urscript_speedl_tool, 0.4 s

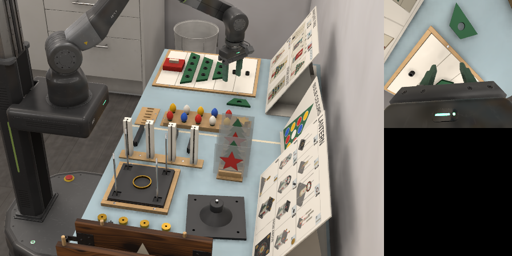R 175 974 1752, 0 100 1, -76 0 -65, 58. Base. Camera 1041, 1 57 82, 100 -2 0

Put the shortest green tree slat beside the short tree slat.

speedl(in_tool([0.152, 0.079, 0.008, 0.00, 0.00, -1.12]), a=5)
rq_move(121)
set_base([0.000, 0.000, 0.000])
